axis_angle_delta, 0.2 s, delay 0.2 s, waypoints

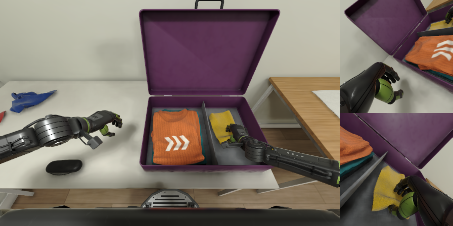R 434 -325 44, 26 -4 -96, 96 -8 26, 38, tips 16 20 124, 21 73 125, 4 73 125, -13 71 122, -27 75 109. L 375 231 204, 12 -6 -99, -90 41 -13, 26, tips 15 -26 125, 21 -67 125, 4 -68 125, -13 -68 122, -28 -70 109. Base. Head 0 52. Camera 97 0 675, 62 0 -79, 0 -100 0

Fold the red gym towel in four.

right position: -0.1 0.0 0.2; rotation: 0.10 0.95 0.31 0.6; gripper: 3.7; thumb: -0.1 0.1 0.0; index: 0.0 0.0 0.1; middle: 0.0 0.0 0.0; ring: 0.1 0.2 0.0; little: 0.0 0.0 0.0
left position: 0.0 0.0 0.0; gripper: 2.6; thumb: 0.0 0.1 0.0; index: 0.0 0.0 0.0; middle: 0.0 0.0 0.0; ring: 0.0 0.1 0.0; little: 0.0 0.1 0.0
base: 0.0 0.0 0.0
head: -0.1 0.1
